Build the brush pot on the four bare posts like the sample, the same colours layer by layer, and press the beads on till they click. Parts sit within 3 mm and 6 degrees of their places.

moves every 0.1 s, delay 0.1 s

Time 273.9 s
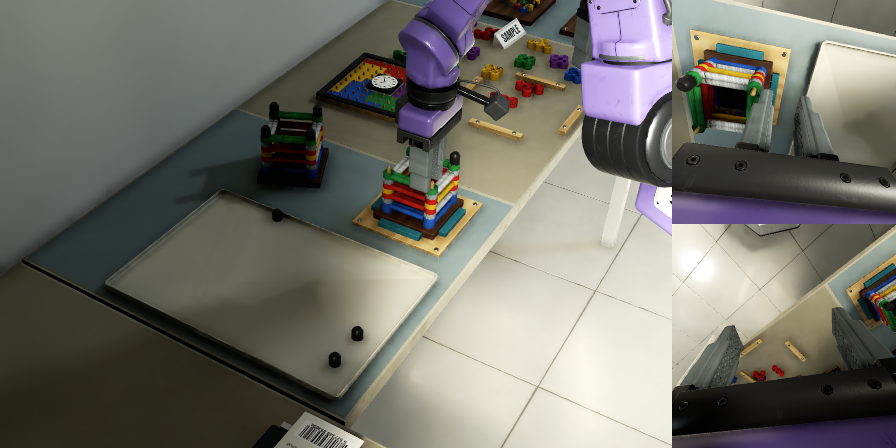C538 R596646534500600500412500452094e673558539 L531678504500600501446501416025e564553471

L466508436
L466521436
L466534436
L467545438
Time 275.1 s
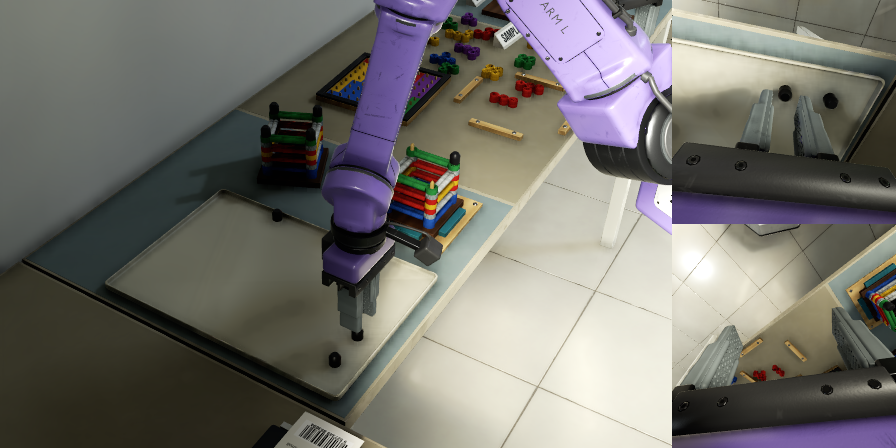C538 R596646534500600500412500452094e673558538 L507700457500600500446500416025e531565451

L499505499
L499510499
L499515500
L500517500
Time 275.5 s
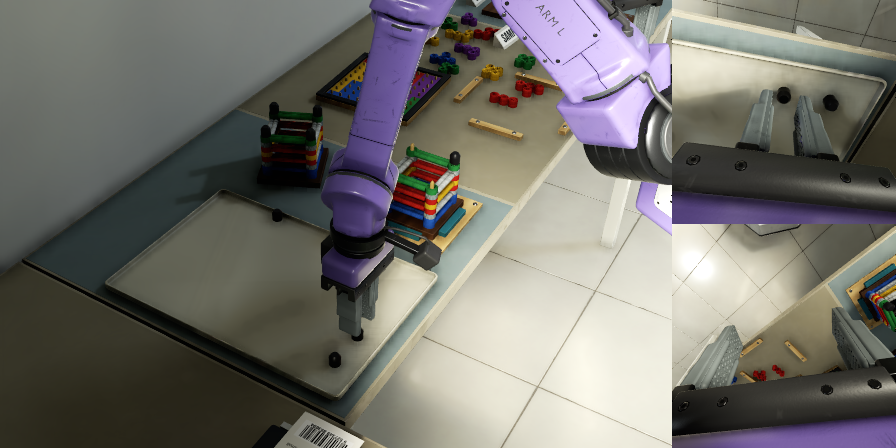C538 R596646534500600500412500452094e673558538 L506702457500600500446500416025e529566451

L500514500
L500509500
L500504500
L500502500500500500475
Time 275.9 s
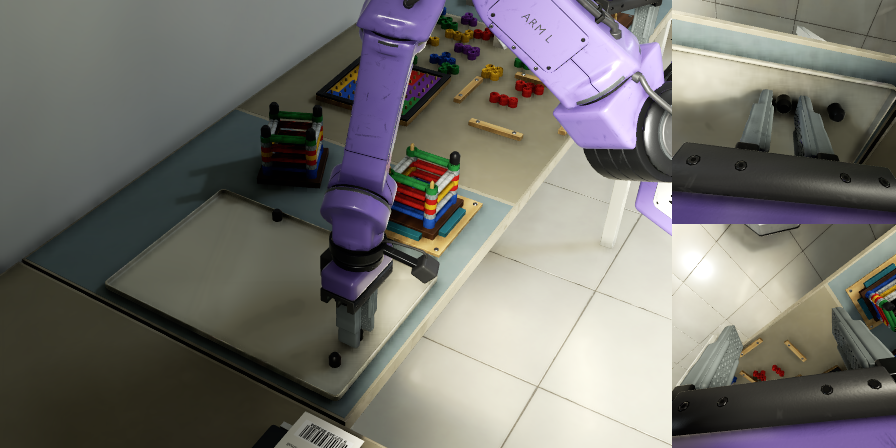C538 R596646534500600500412500452094e673558538 L506706457500600500446500416025e526570452

hold
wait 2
L500499500
L500495500
L501488500
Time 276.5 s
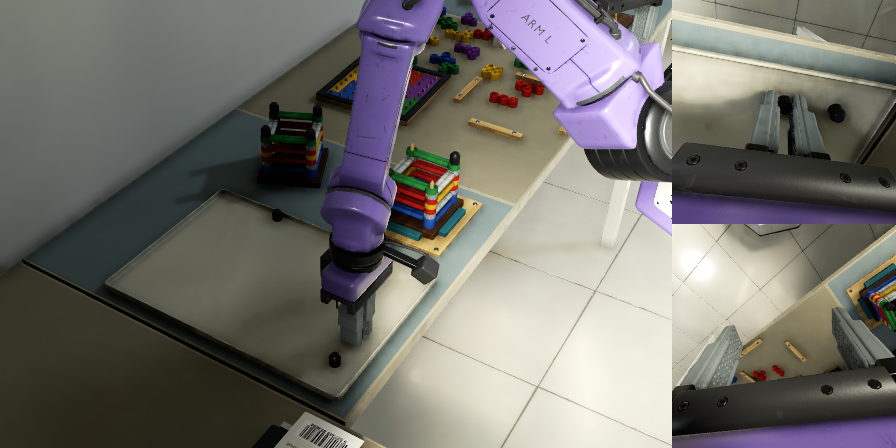C538 R596646534500600500412500452094e673558538 L506707457500600500446500416015e525570452

L502473504
L503458510
L508447528
L514444545
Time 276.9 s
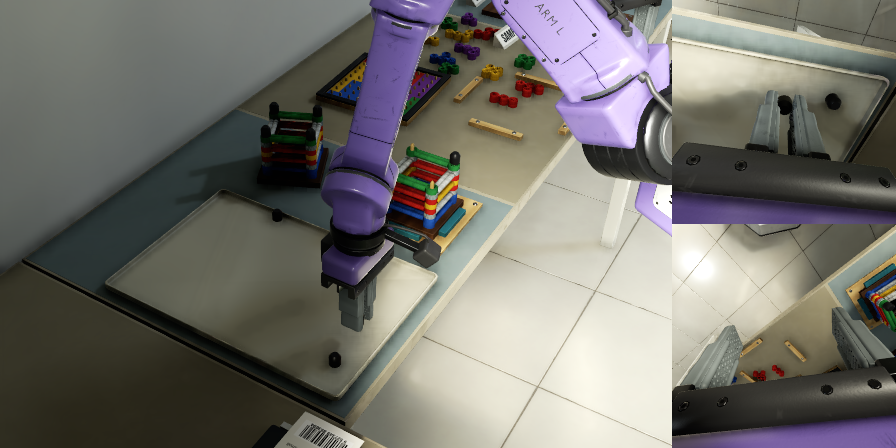C538 R596646534500600500412500452094e673558538 L506699458500600500446500416015e532564452

L518448561500500500500
L520457569
L521472572
L521486573
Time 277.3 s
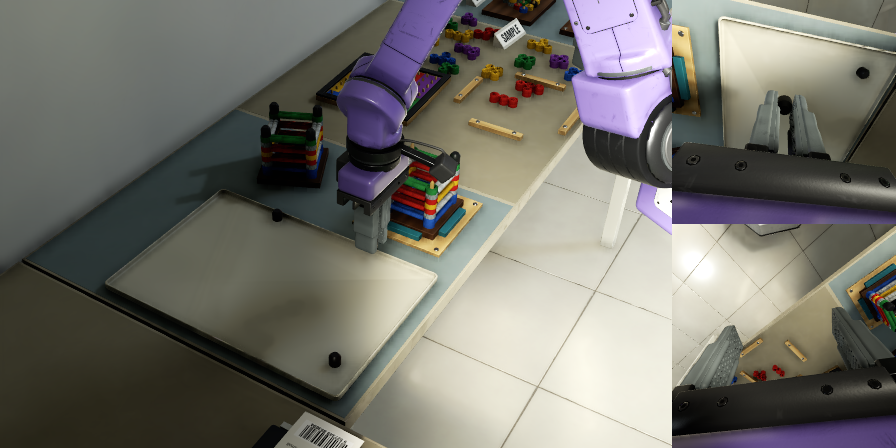C538 R596646534500600500412500452094e673558538 L511682474499600500446499416015e551553459

L521496573
L521500574
L522501574
L523500574
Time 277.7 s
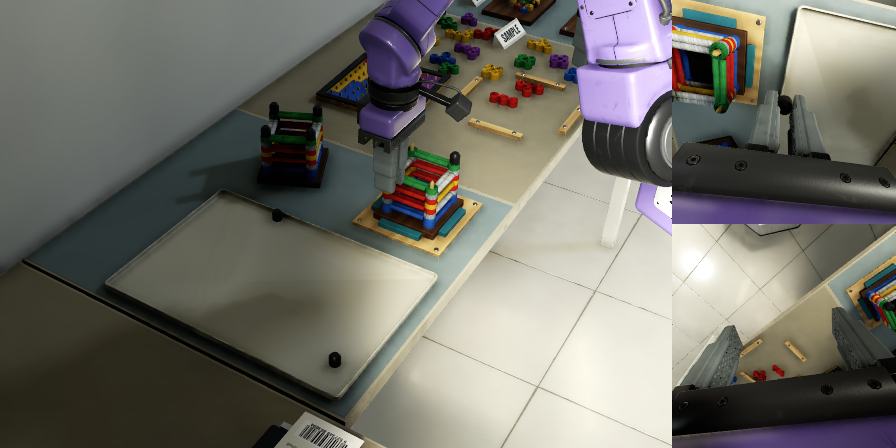C538 R596646534500600500412500452094e673558538 L518676503499600499447499416015e559555471

L522500572
L521500567
L516501552
L510501534
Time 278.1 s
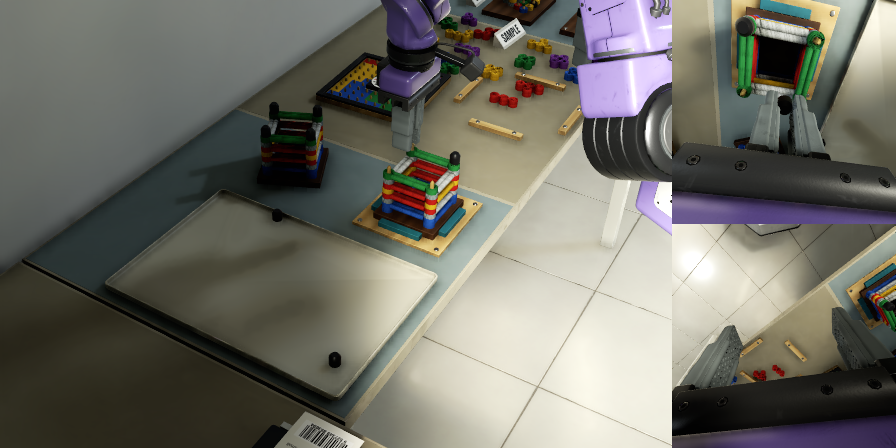C538 R596646534500600500412500452094e673558538 L526676528499600499446499416015e564561484

L505501517
hold
L501500502
hold
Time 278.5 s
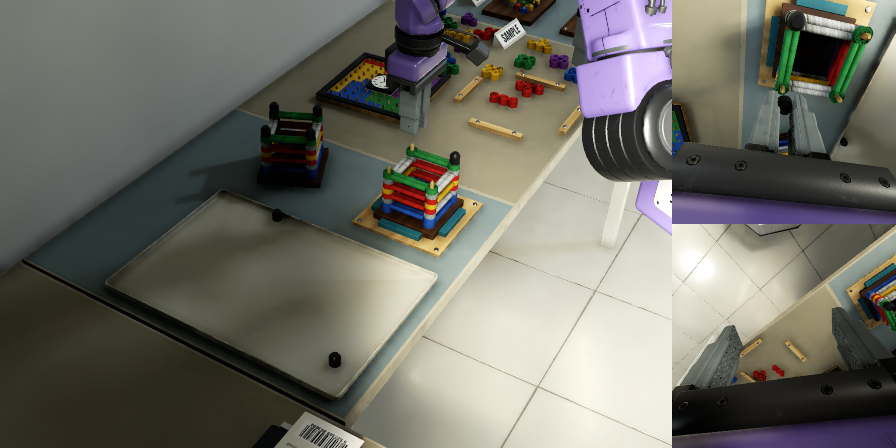C538 R596646534500600500412500452094e673558538 L528677536500600500446500416015e565564488

hold
L500506501
L500512501
L500515501
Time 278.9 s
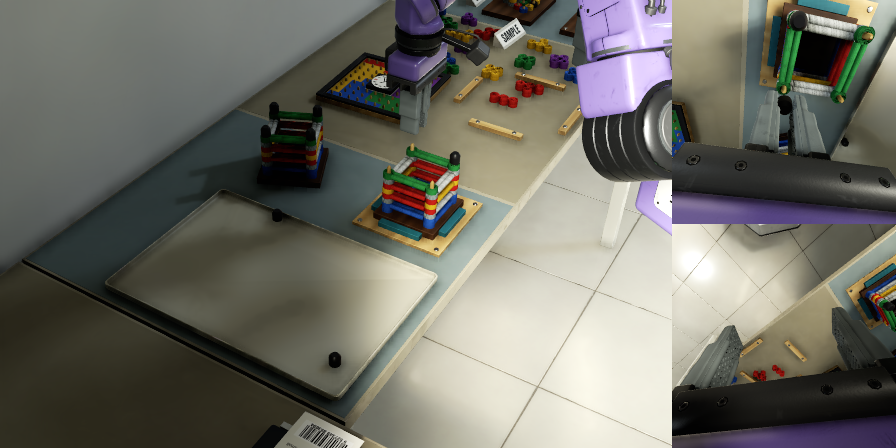C538 R596646534500600500412500452094e673558538 L528677537500600500446500416015e565564488

L500514501
L500512501
L500510500
L500509500
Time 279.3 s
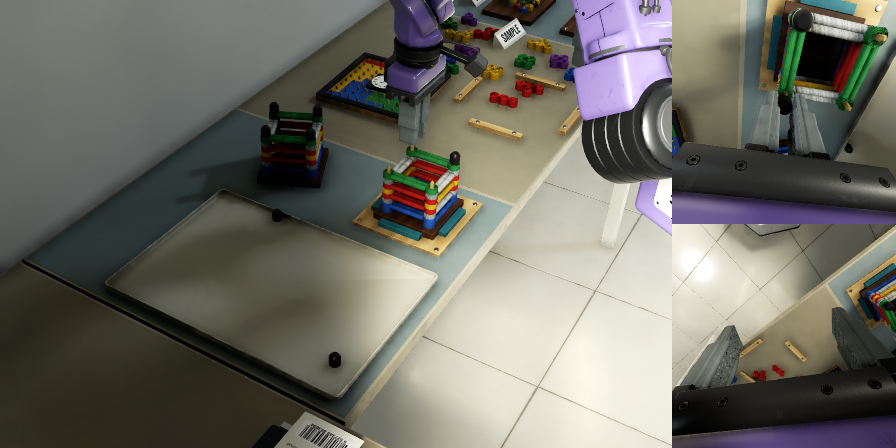C538 R596646534500600500412500452094e673558538 L528682537500600500446500416015e563566490

L500507500500500500510
L500505500
hold
hold
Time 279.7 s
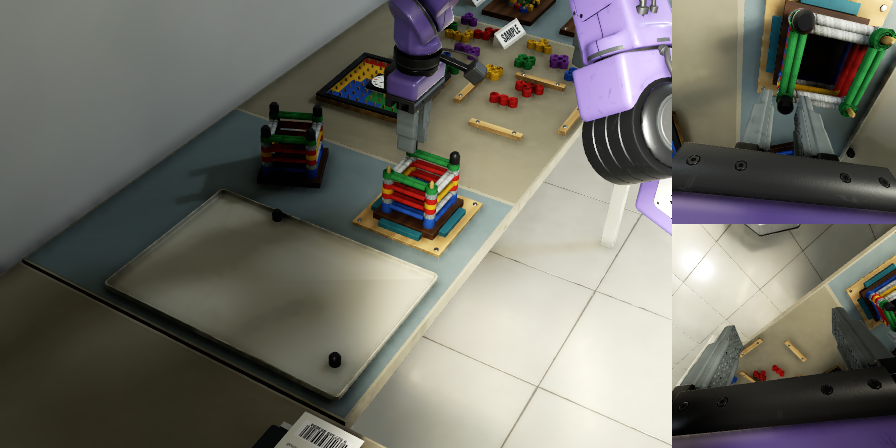C538 R596646534500600500412500452094e673558538 L528685537500600500446500416025e562568492

hold
hold
L500494500
L500488499
L499483495
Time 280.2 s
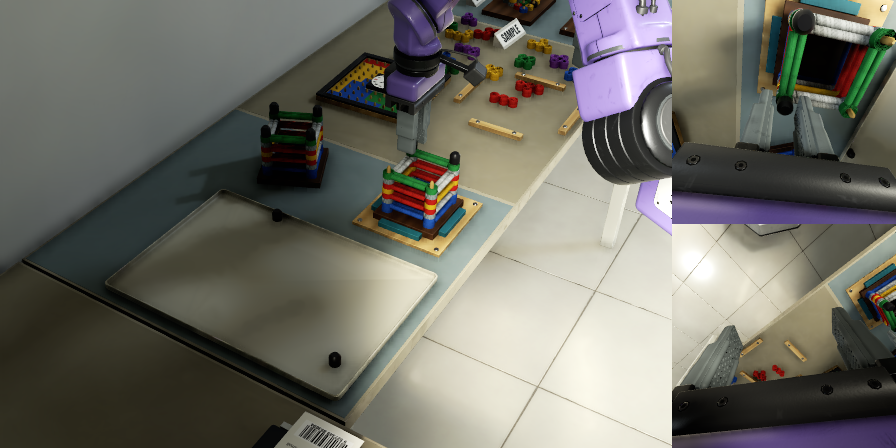C538 R596646534500600500412500452094e673558538 L528685537500600500446500416025e562568491

L496482487
L490487470
L484493453
L480498439e490482471
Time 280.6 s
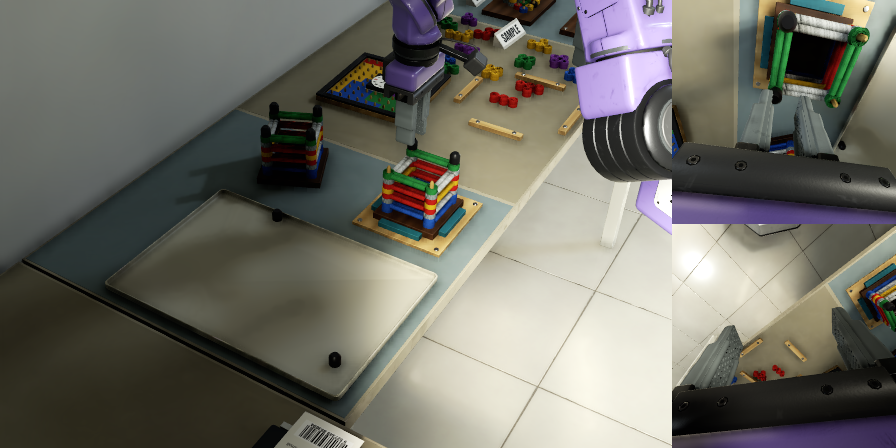C538 R596646534500600500412500452094e673558538 L527679533500600500446500416025e563563487

L478500432e487483469
L478500430
L478500430
L478500429
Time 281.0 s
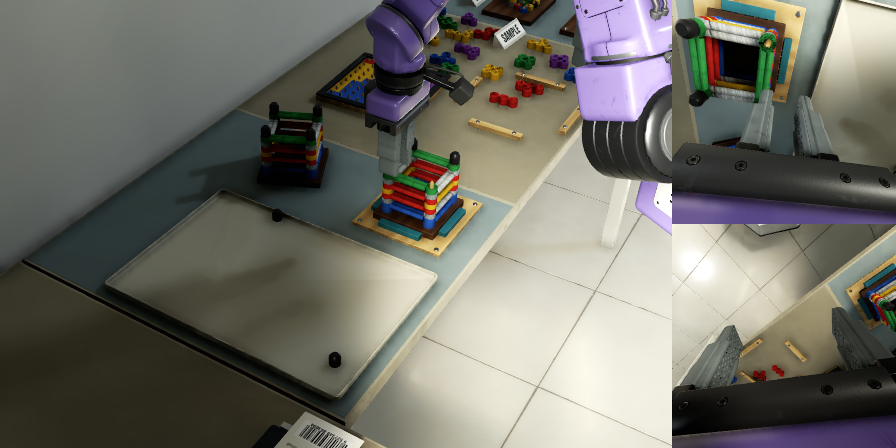C538 R596646534500600500412500452094e673558539 L519678510500600501446500416025e558557475

L478501429
L478502429
L477506429
L477519429
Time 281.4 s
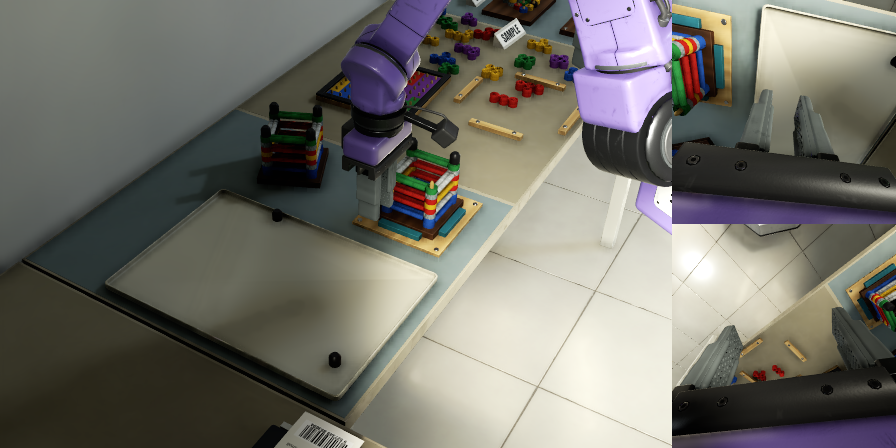C538 R596646534500600500412500452094e673558539 L513678488500600501446501416025e552554462

L477533429
L477545431
L478548435
L483540449
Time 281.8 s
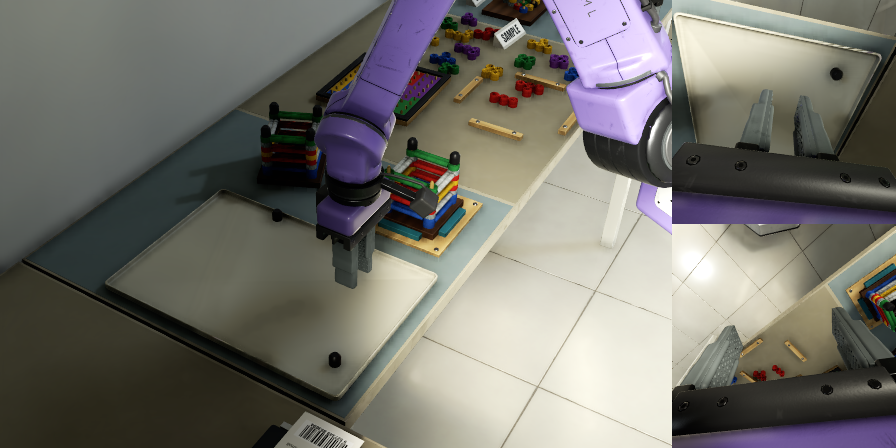C538 R596646534500600500412500452094e673558539 L505686463500600501446501416025e539558450

L489526466
L494512483
hold
hold
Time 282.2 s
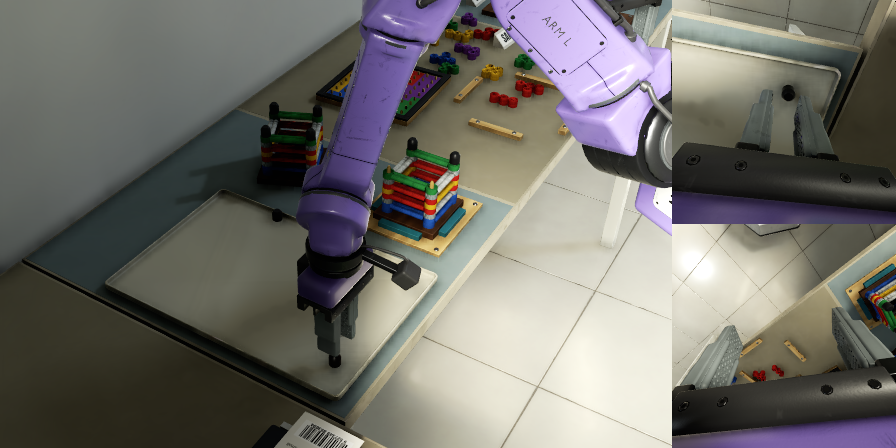C538 R596646534500600500412500452094e673558539 L500699446501600501446501416025e528566442

hold
hold
hold
hold
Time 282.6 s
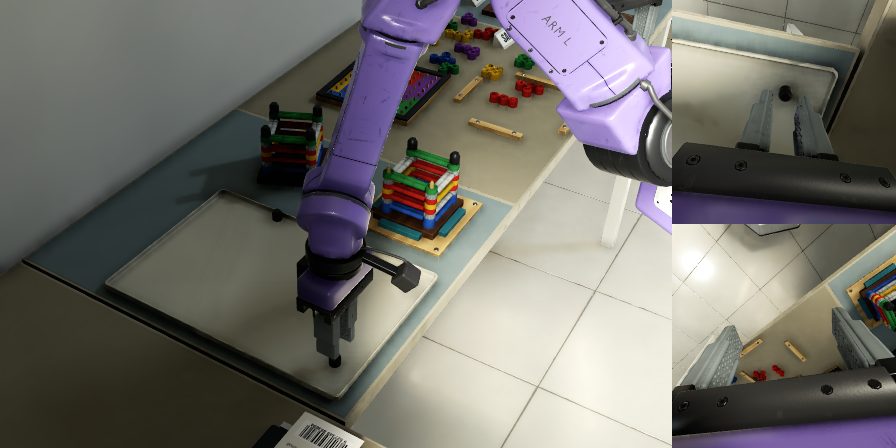C538 R596646534500600500412500452094e673558539 L499700446500600500446500416025e528566442

L500505500
L499511499
L499516499
L499517499
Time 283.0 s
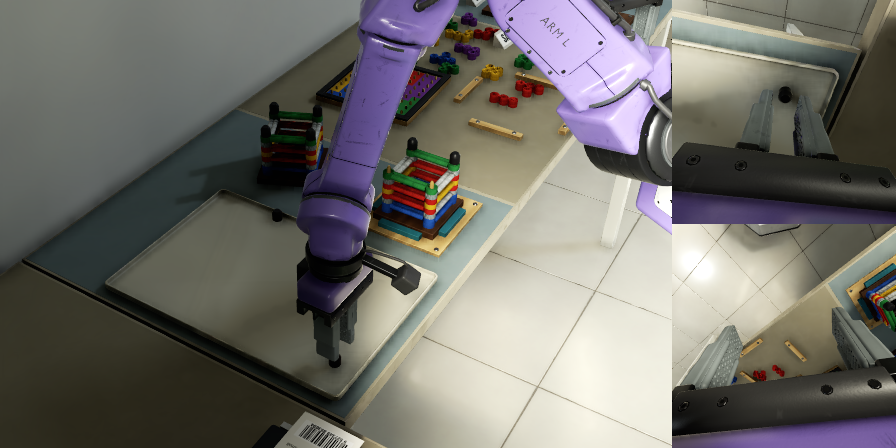C538 R596646534500600500412500452094e673558538 L499701446500600500446500416025e527567443

L500513500
L500509500
hold
L500502500500500500475
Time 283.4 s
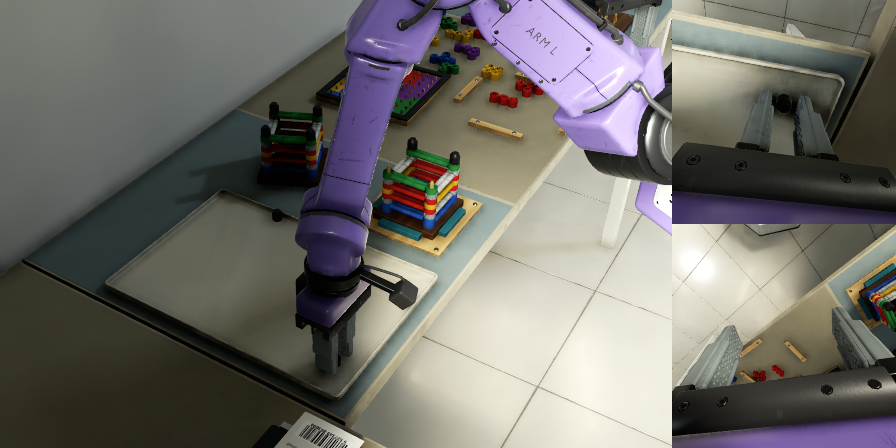C538 R596646534500600500412500452094e673558539 L499706445500600500446500416025e523571443

hold
hold
hold
L501499500
L501494500
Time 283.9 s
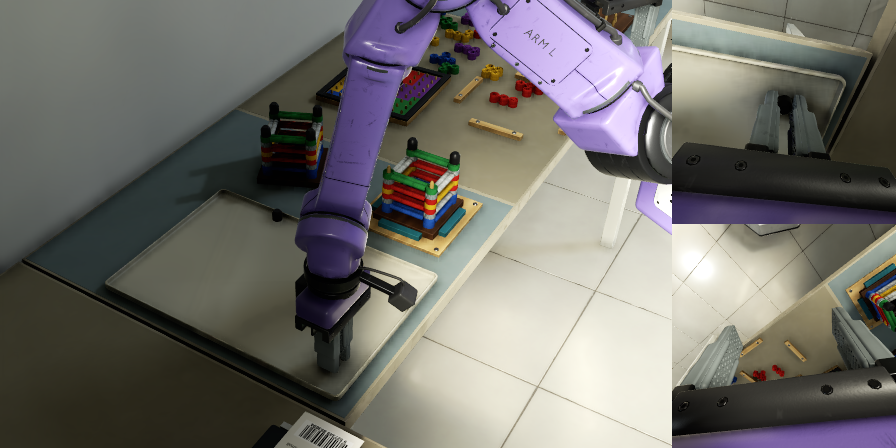C538 R596646534500600500412500452094e673558539 L499707445500600500446500416015e523571443

L501486500
L503470505
L506455513
L516444530
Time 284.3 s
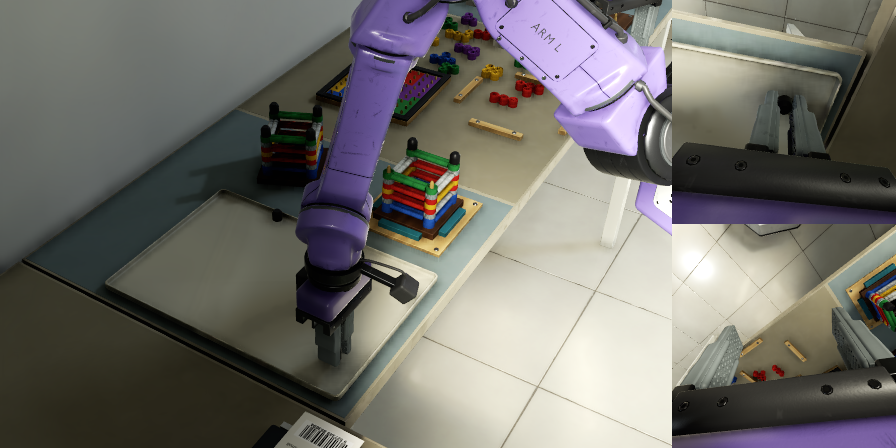C538 R596646534500600500412500452094e673558539 L499702446500600500446500416015e526568443

L526441547
L534448561
L537460567
L538477570
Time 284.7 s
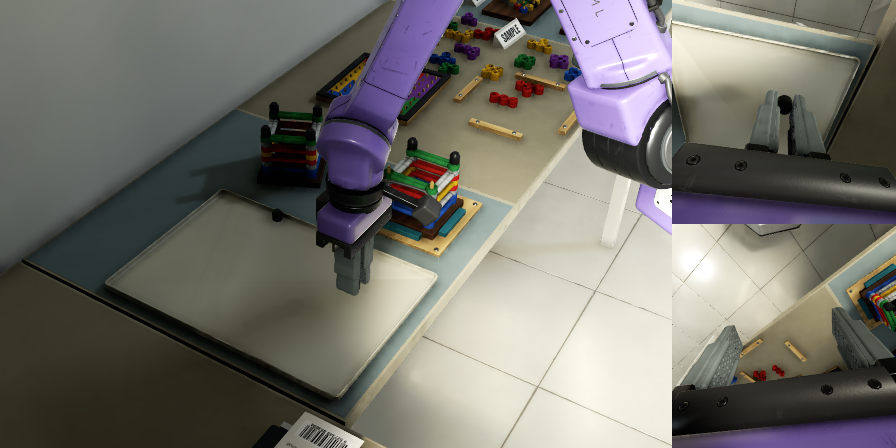C538 R596646534500600500412500452094e673558539 L505685457499600500446499416015e546554450

L538490570
L538498570
L538500571
L538500570
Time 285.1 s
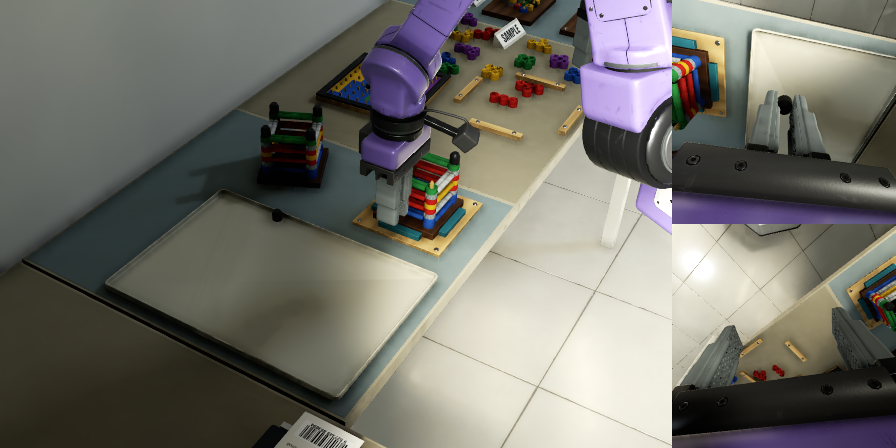C538 R596646534500600500412500452094e673558538 L519676485499600499446499416015e560551462

L537500566
L529501551
L520501534
L510501518
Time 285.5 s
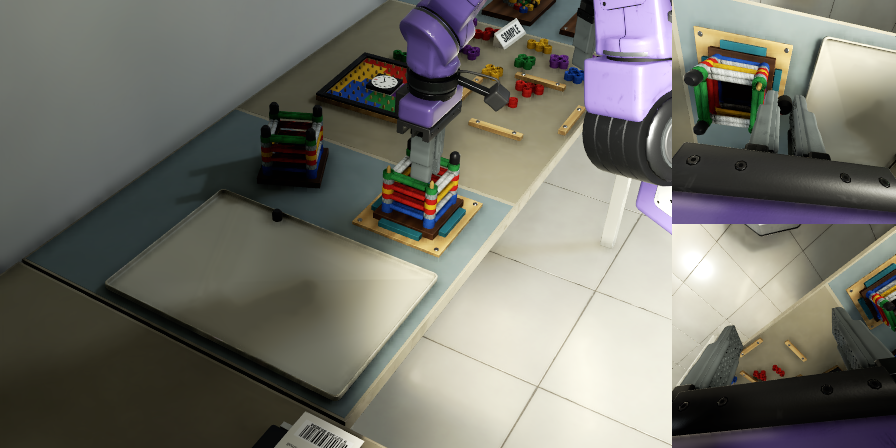C538 R596646534500600500412500452094e673558538 L532676507499600499446499416015e568554473

hold
hold
hold
hold
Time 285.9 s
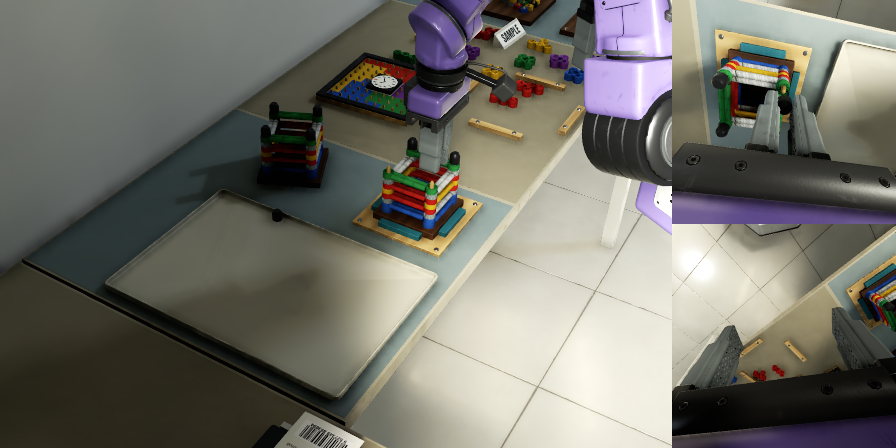C538 R596646534500600500412500452094e673558538 L534677512500600500446500416015e569554475

L500505501
L500511501
L500514501
L500514501
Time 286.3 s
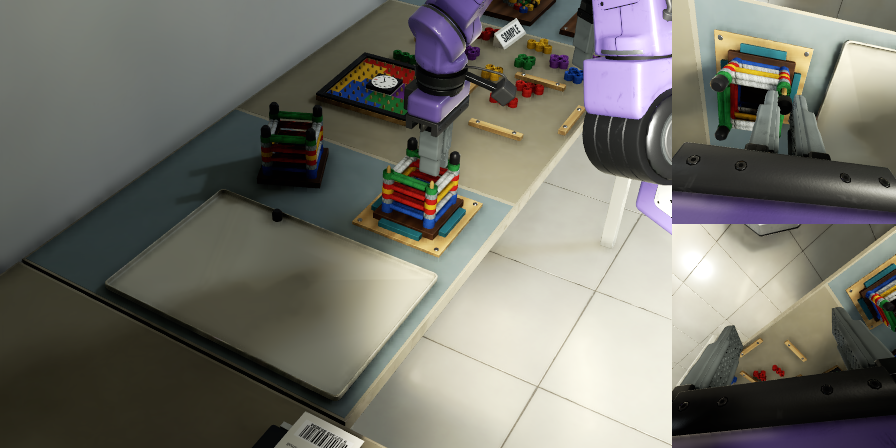C538 R596646534500600500412500452094e673558539 L534678512500600500446500416015e568555476

L500512500
L500510500
L500508500
L500507500500500500510
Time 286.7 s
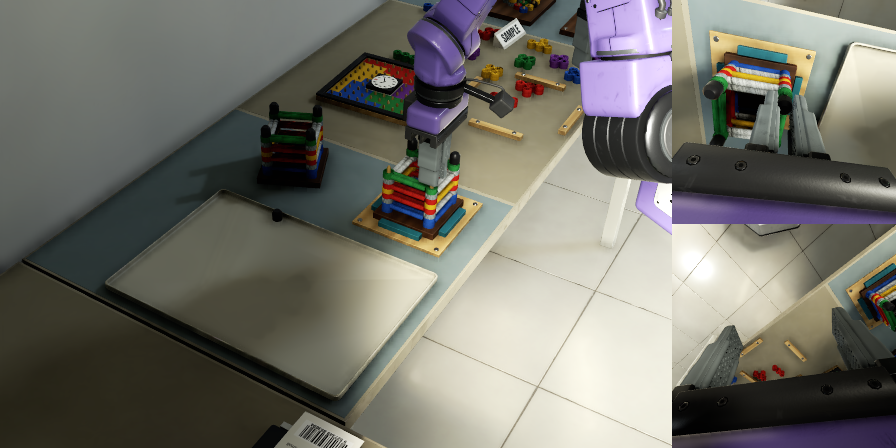C538 R596646534500600500412500452094e673558539 L534683512500600500446500416015e565557479

L500505500
hold
hold
hold
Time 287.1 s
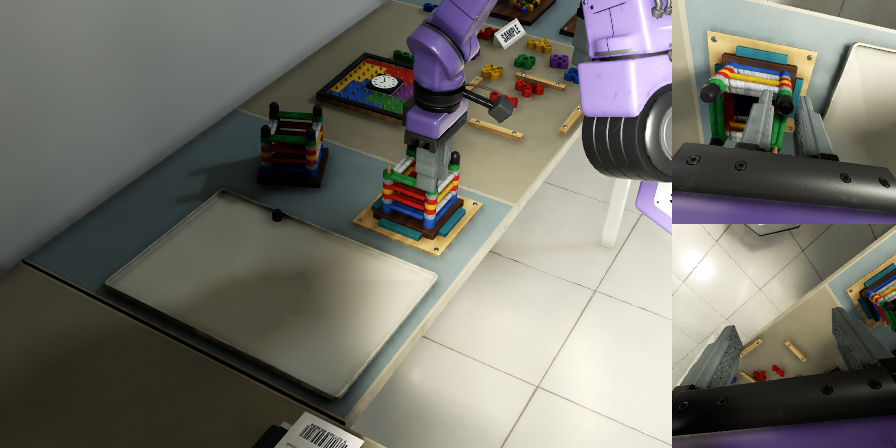C538 R596646534500600500412500452094e673558539 L534685512500600500446500416025e564558480

hold
L500494500
L499487500500501500500
L494482501500505500500
L485482501500512500500
L466488504500526500500
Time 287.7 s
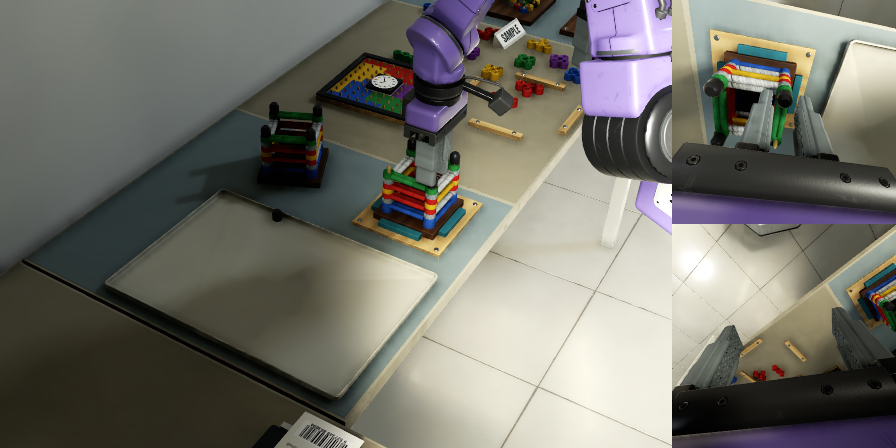C538 R596646534500600500412500452094e673558539 L533681512500600500445500417025e565557478

L447495507500541500500
L433501508500551500500
L426505509500556500500
L425517508500557501500
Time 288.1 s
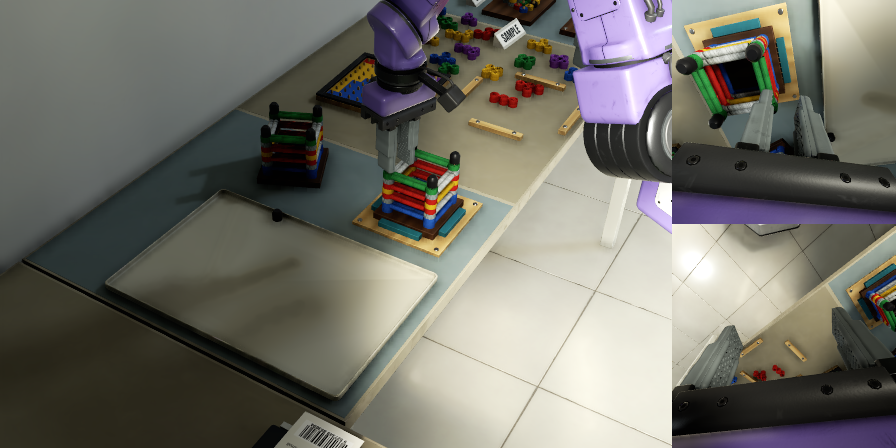C538 R596646534500600500412500452094e673558539 L518678514500600500415500447025e552558474

L425531508500558501500
L427545509501557501500
L431550509501553501500
L446542506501540501500
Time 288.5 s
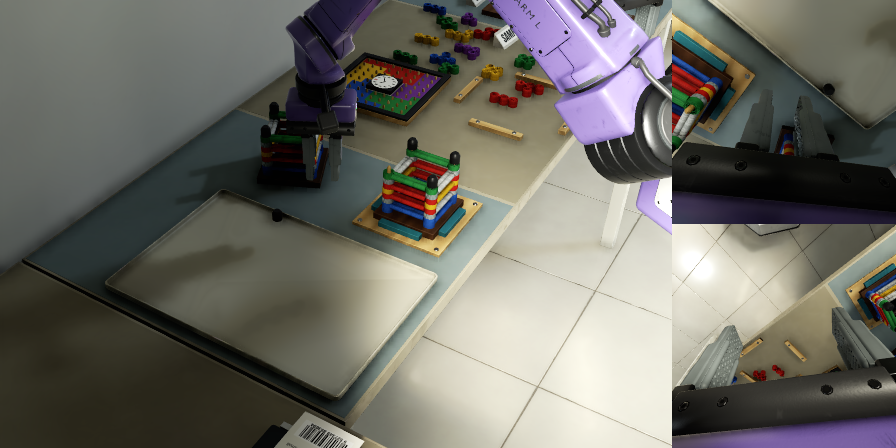C538 R596646534500600500412500452094e673558538 L491687518501600500401501516025e529574471

L464528503500527501500
L483513501
L495504501501506501500
hold
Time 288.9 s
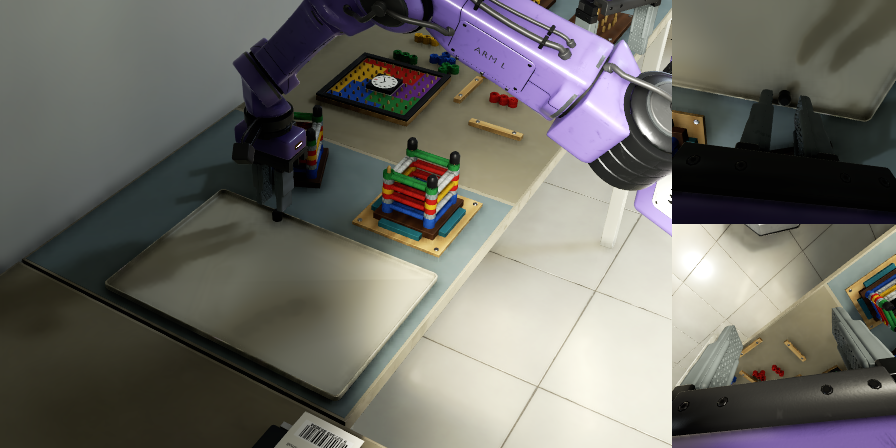C538 R596646534500600500412500452094e673558539 L476699519501600499415501553025e518590470

hold
hold
hold
hold
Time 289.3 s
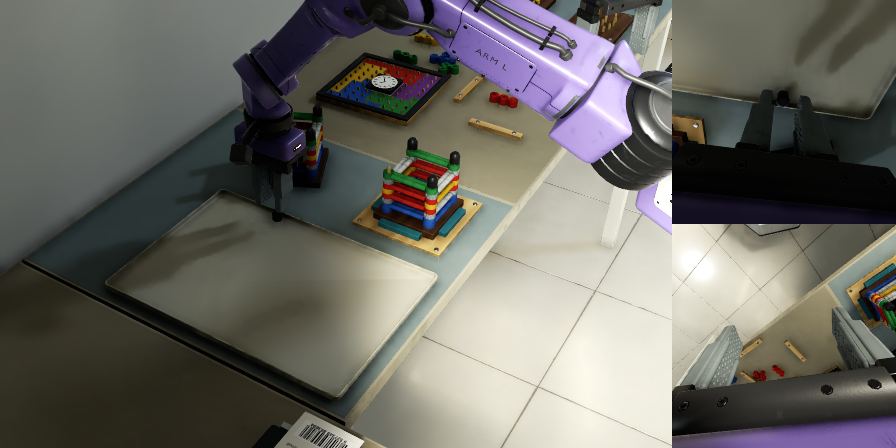C538 R596646534500600500412500452094e673558539 L476699519500600500416500554025e517590470

L501499501
L501499502
hold
hold
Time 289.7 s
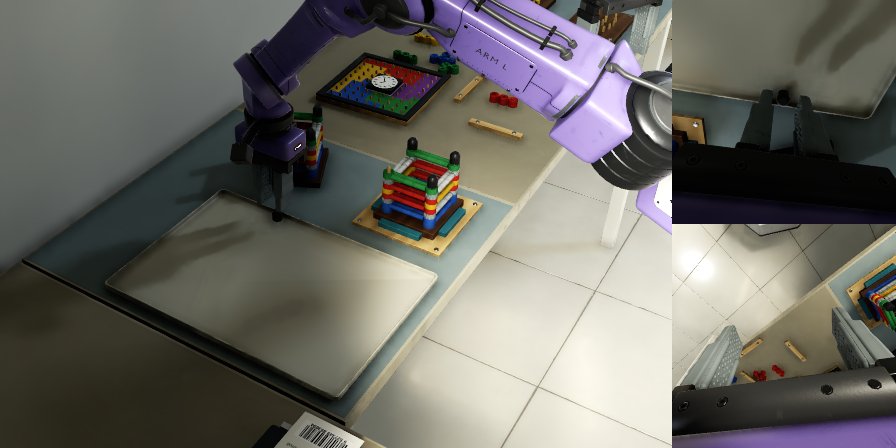C538 R596646534500600500412500452094e673558539 L476699519500600500416500554025e517590470

hold
L500506499
L500512498
L499517498
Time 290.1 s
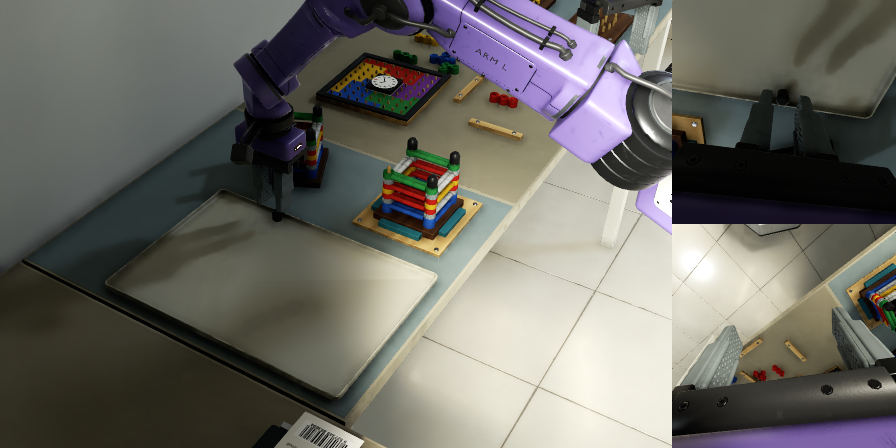C538 R596646534500600500412500452094e673558539 L476700519500600500416500554025e517590470

L499518500
L500515500
L500510500
hold
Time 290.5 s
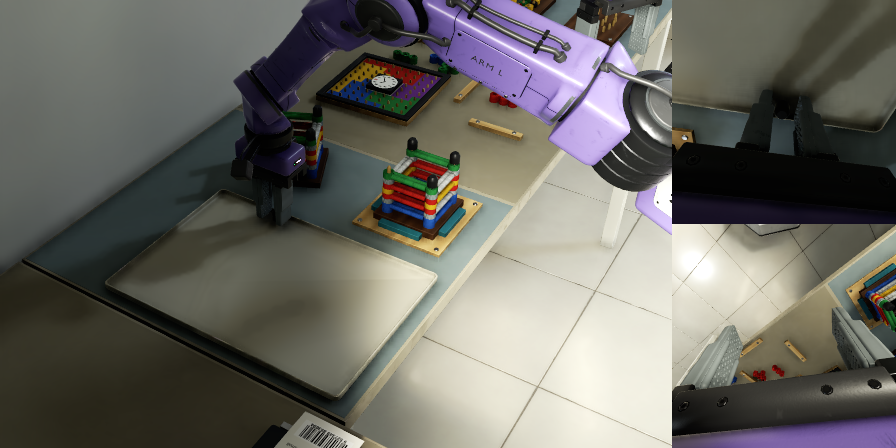C538 R596646534500600500412500452094e673558539 L476706519500600500416500554025e516594472

L500502500500500501475
hold
hold
hold
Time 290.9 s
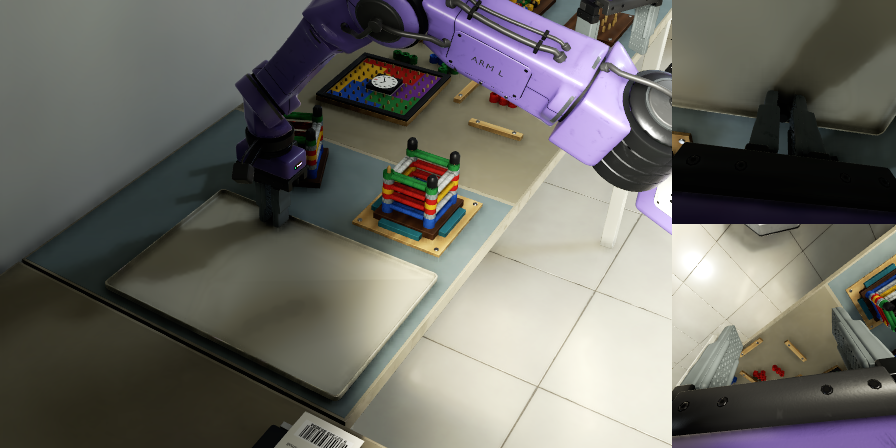C538 R596646534500600500412500452094e673558539 L476707519500600500416500554015e516595472

L500499500
L500495500
L501487500
L505472500
L511458500
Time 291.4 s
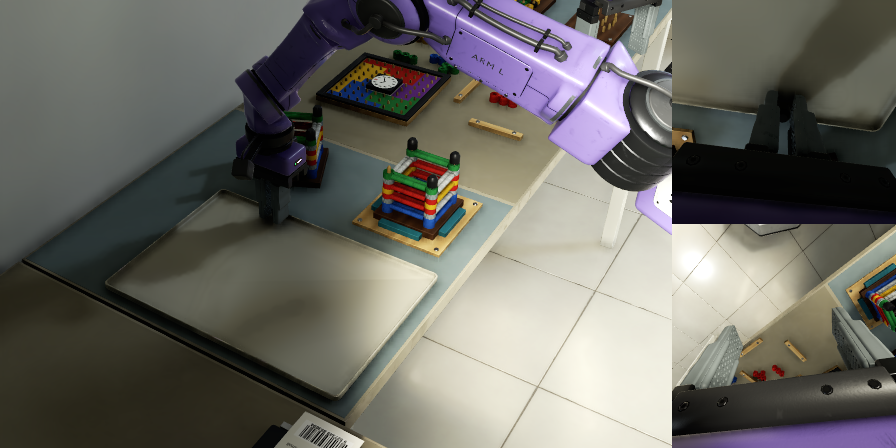C538 R596646534500600500412500452094e673558539 L476704519500600500416500554015e517594472

L529447501
L548444501
L564448501
L572456501
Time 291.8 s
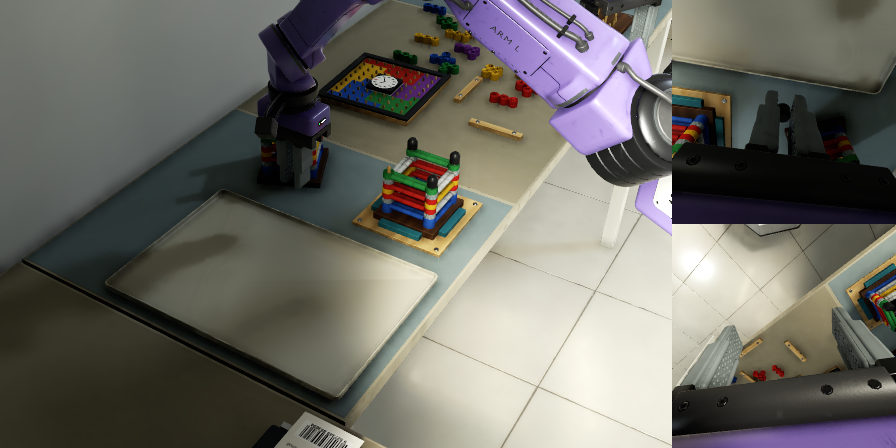C538 R596646534500600500412500452094e673558539 L487686519499600501416499554015e523579468

L573472500
L569486500
L553496500
L535500500
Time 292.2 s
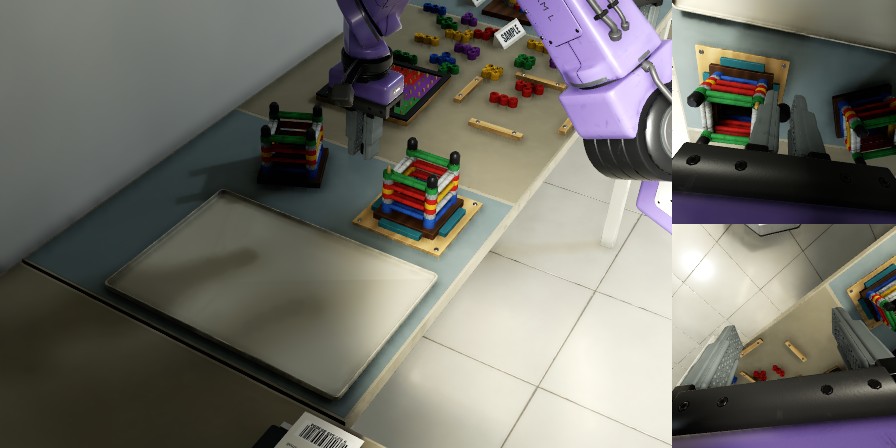C538 R596646534500600500412500452094e673558539 L512677520499600500416499554015e537564466

L517501501
L507501500
hold
hold
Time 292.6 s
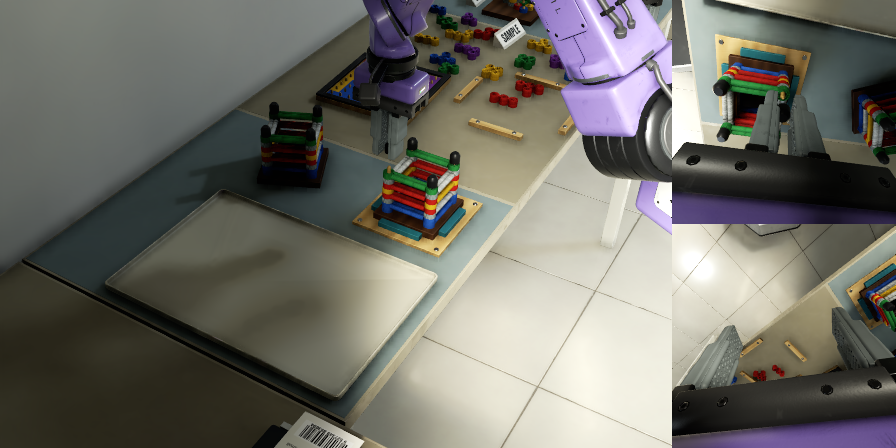C538 R596646534500600500412500452094e673558539 L518677520500600500416500554015e541561466

hold
hold
hold
L499500500
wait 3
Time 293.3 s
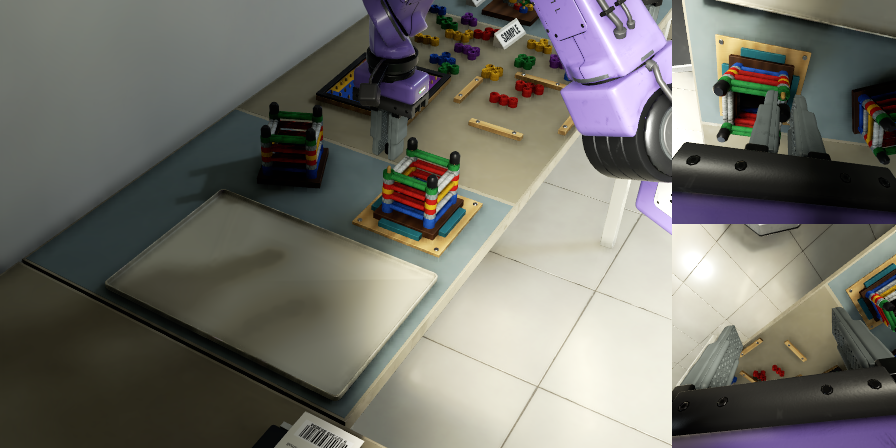C538 R596646534500600500412500452094e673558539 L518677520500600500416500554015e541561466

L500505499
L500510499
L500514499
L500514500
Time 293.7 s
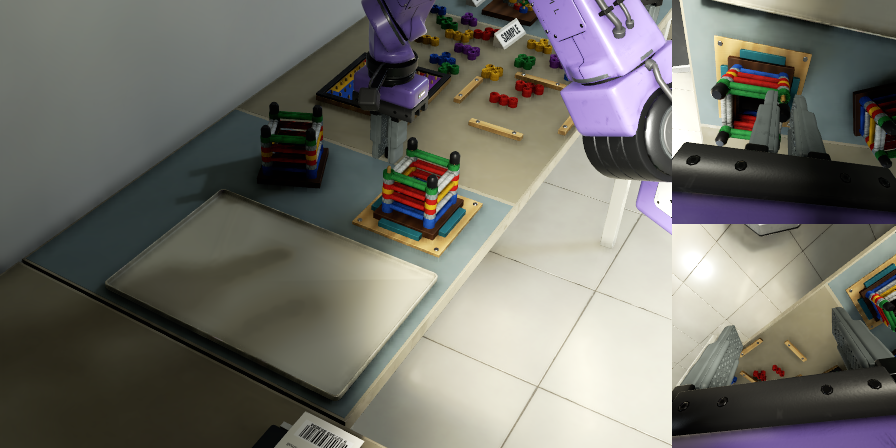C538 R596646534500600500412500452094e673558539 L518679520500600500416500554015e540562467

L500512500
L500510500
L500508500
L500507500500500500510
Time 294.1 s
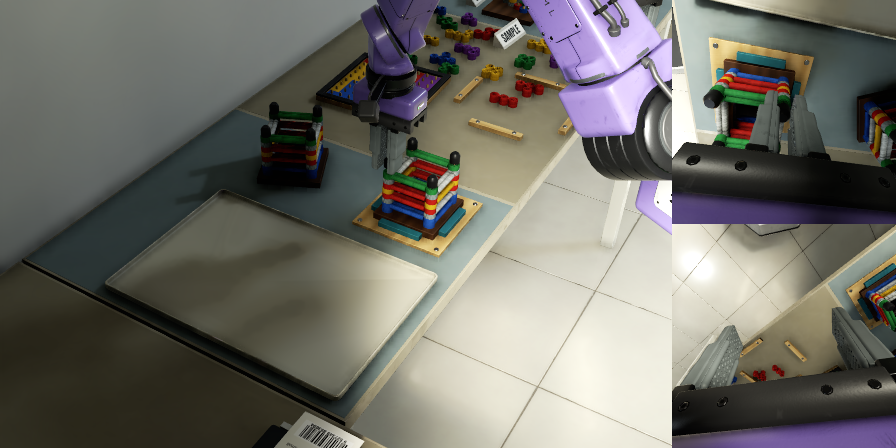C538 R596646534500600500412500452094e673558539 L518683520500600500416500554015e539564470

L500505500
hold
hold
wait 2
L500493500
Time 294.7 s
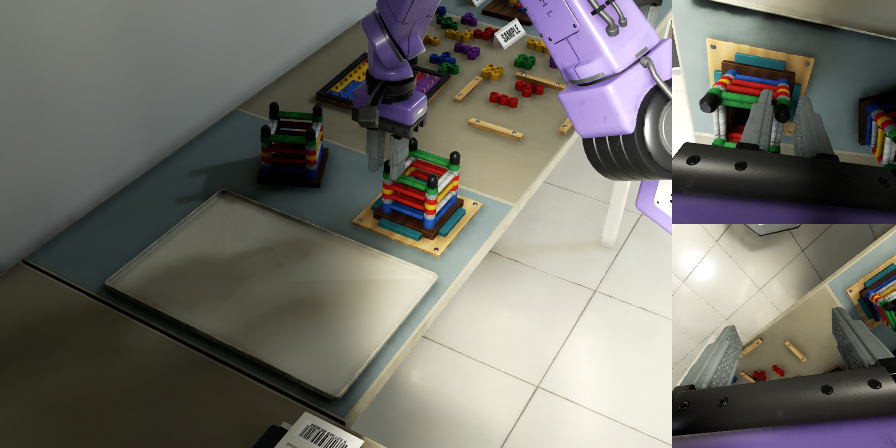C538 R596646534500600500412500452094e673558539 L518685520500600500416500554025e538565471

L500487500
L502484503
L505487506
hold
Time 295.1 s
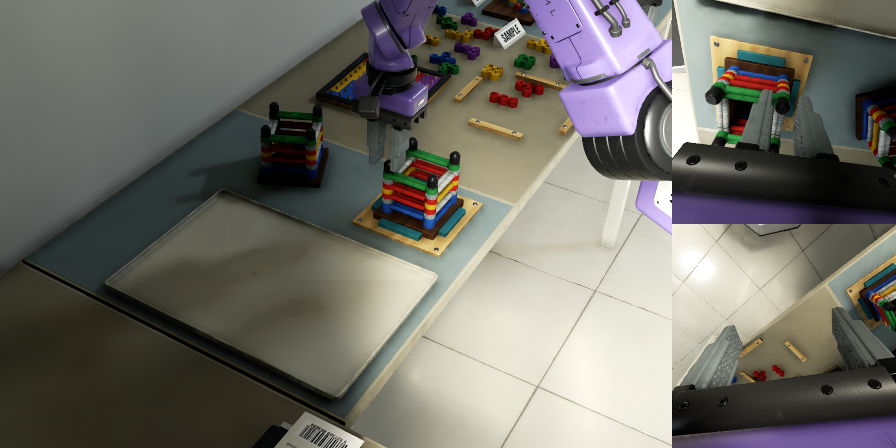C538 R596646534500600500412500452094e673558539 L518681520500600500416500554025e539563469

L503497504
hold
L500500500500500500475
hold
